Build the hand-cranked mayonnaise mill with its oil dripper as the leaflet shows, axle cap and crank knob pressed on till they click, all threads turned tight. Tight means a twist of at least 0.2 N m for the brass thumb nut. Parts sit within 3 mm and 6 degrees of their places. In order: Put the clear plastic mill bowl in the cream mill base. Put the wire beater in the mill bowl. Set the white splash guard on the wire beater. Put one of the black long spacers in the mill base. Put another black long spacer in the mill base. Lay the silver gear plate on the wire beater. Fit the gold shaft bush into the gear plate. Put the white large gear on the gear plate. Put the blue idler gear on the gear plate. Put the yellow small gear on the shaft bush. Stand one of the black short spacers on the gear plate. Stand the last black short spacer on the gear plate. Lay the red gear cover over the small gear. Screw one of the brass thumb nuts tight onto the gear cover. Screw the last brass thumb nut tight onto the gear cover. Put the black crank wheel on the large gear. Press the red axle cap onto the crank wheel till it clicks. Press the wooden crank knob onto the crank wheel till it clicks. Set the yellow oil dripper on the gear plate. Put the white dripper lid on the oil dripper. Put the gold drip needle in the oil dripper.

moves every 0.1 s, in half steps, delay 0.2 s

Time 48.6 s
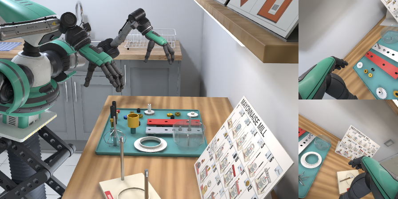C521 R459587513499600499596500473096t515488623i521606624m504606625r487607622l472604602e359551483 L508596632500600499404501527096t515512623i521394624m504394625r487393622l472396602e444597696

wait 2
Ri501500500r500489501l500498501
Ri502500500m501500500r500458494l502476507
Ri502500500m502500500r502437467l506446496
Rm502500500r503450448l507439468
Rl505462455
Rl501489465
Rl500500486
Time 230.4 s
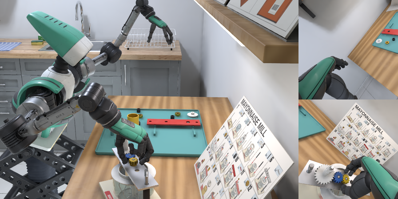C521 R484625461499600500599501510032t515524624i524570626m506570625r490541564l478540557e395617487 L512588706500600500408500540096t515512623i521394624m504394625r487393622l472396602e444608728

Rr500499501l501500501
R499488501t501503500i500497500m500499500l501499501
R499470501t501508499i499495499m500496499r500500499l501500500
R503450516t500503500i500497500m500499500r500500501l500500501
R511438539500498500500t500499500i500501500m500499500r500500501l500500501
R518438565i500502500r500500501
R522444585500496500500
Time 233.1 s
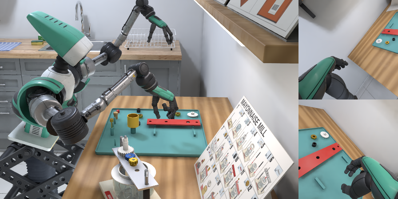C521 R512635566499600499597501523027t515526624i523568625m506568625r490540566l479539560e435616500 L512588706500600500408500540096t515512623i521394624m504394625r487393622l472396602e444608728

R527532608501496499500e562498566
R527532608501496499500
R526528601500496497500
R523528592
R520522576501498499500
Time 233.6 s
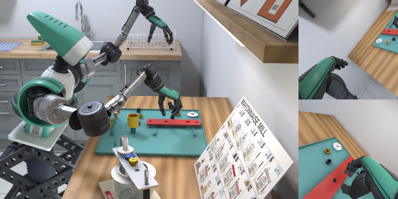C521 R519644593499600500596501526027t515526624i523568625m506568625r490540566l479539560e451617516 L512588706500600500408500540096t515512623i521394624m504394625r487393622l472396602e444608728

R515516556501498499500
R508510533
hold
R500500503
hold
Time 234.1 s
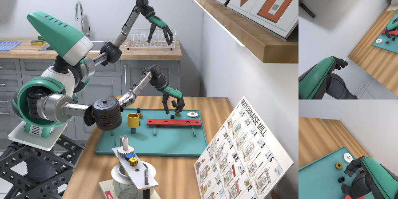C521 R524650610500600500596500528027t515526624i523568625m506568625r490540566l479539560e460618530 L512588707500600500408500540096t515512623i521394624m504394625r487393622l472396602e444608728

hold
R500512497
R500524497e497504494
R500530497
R500522500
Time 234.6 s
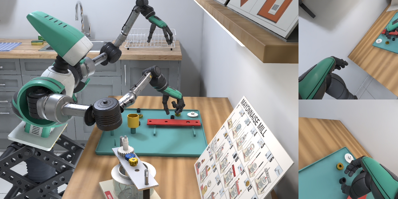C521 R524651611500600500596500528027t515526624i523568625m506568625r490540566l479539560e460619530 L512588707500600500408500540096t515512623i521394624m504394625r487393622l472396602e444608728

R499514501
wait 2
Rt500503500i500498500m501498500
R500500500t500505500i500495500m501495500
Rt500505500
Rt500504500i500495500m500495500
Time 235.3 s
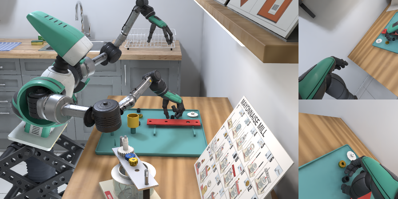C521 R524655611500600500596500528027t515526624i523568625m506567625r490540566l479539560e459620530 L512588707500600500408500540096t515512623i521394624m504394625r487393622l472396602e444608728

Rt500504500i500495500m500495500
Rt500504500i500495500m500495500
Rt500504500i500495500m500495500
Rt500501500i500499500m500499500
Rt500505498i500498499m499498499r500500499l500500499
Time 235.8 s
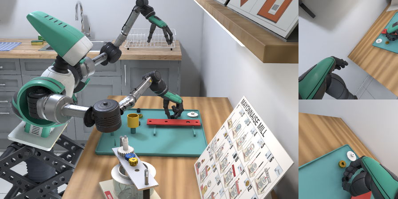C521 R524656611500600500596500528013t515532625i524560626m507560625r490540566l479539560e459620530 L512588707500600500408500540096t515512623i521394624m504394625r487393622l472396602e444608728

Rt501510497i499496498m499497498r500500497l500500497
Rt501512496i499495498m499495497l501500497
Rr500500497
Ri499494498m500495498r500500497l501501498
Rr500500497l500500498
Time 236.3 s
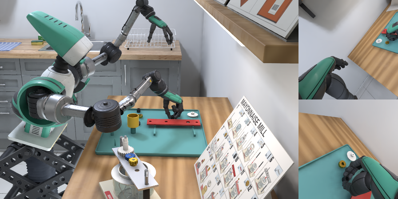C521 R524656611500600500596500528010t515534624i524559625m506558625r490540564l479539557e459620530 L512588707500600500408500540096t515512623i521394624m504394625r487393622l472396602e444608728

Rr500500497l500500498
R499496499r500500497l500500498
R499480499
R496462493r500501497l500501498
R488456468500496500500
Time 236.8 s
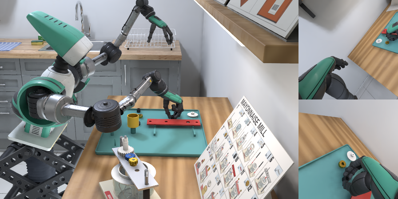C521 R524656611500600500596500528009t515535624i524559625m506558625r490540560l479540555e459620530 L512588707500600500408500540096t515512623i521394624m504394625r487393622l472396602e444608728

R475460439500494500500
R467464412500492500500t500510497r499501499l500501499
R461466400500490500500e442496415
R459468397500490500500e436492420
R459468397500490503500r500502499
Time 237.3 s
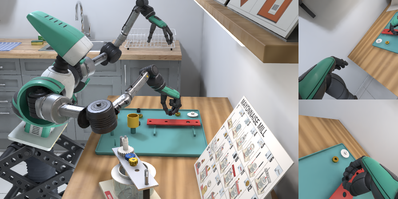C521 R521647602500600500595500531009t515535624i524559625m506558625r490541557l479541552e454618520 L512588707500600500408500540096t515512623i521394624m504394625r487393622l472396602e444608728

R457466396500490503500
R459468394499488501500
R459468394499488501500
R460468396500490503500
R460468396501490501500
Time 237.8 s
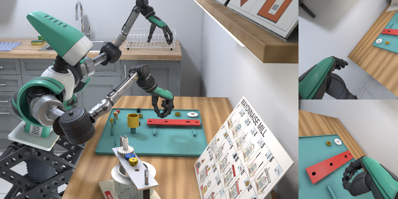C521 R509638574501600500592499540009t515535624i524559625m506558625r490543556l478542551e436618501 L512588707500600500408500540096t515512623i521394624m504394625r487393622l472396602e444608728

R459468397500490500500
R457468396499490501500
R460466396499490501500
R460466396499490501500
R460468396501490501500
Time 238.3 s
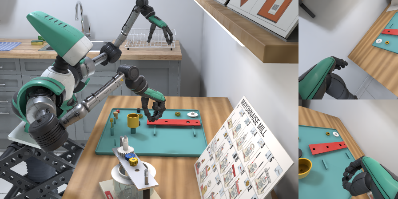C521 R499630547500600500588500548009t515535624i524559625m506558625r490543556l478542551e416618491 L512588706500600500408500540096t515512623i521394624m504394625r487393622l472396602e444608728

R460468396501490501500
R460468396499490501500
R460468396499490501500
R460468396499490501500
R460468396499490501500
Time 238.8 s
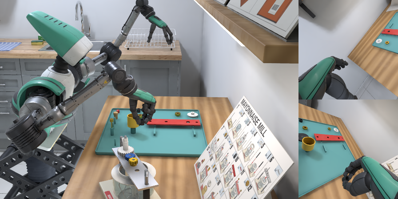C521 R489622521500600501583500556009t515535624i524559625m506558625r490543556l478542551e401617488 L512588706500600500408500540096t515512623i521394624m504394625r487393622l472396602e444608728

R460468399499490501500
R463472405500490500500
R468478416500492500500
R475488436499494501500
R483498457499496501500
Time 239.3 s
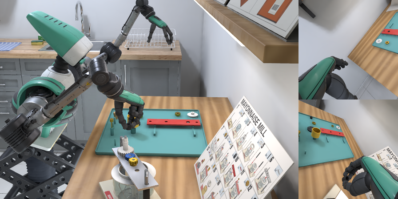C521 R478614495500600501577499564009t515535624i524559625m506558625r490543556l478542551e397616487 L512588706500600500408500540096t515512623i521394624m504394625r487393622l472396602e444608728

R493502477
R498502491
R500500500499500501500
hold
hold
